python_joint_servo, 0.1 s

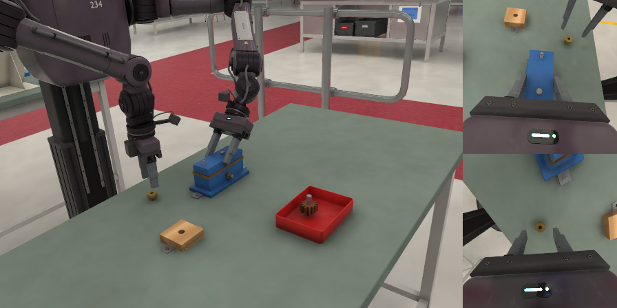R joints 97 17 -120 106 -61 -1 -79, 398 -44 63, 0 0 -100, 97 -25 0, 54. L joints 90 57 -123 102 -25 21 -127, 471 133 77, 7 -68 -73, -99 -10 0, 54. Torso joints 828. Base. Camera 1230 -542 552, -66 63 -42, 71 70 -6
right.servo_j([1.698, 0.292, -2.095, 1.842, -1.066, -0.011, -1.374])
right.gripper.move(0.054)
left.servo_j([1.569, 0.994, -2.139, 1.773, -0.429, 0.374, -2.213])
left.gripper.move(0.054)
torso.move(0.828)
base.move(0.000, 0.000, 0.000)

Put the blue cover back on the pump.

right.servo_j([1.698, 0.289, -2.099, 1.838, -1.062, -0.010, -1.392])
left.servo_j([1.568, 0.997, -2.139, 1.774, -0.427, 0.373, -2.216])
left.gripper.move(0.044)
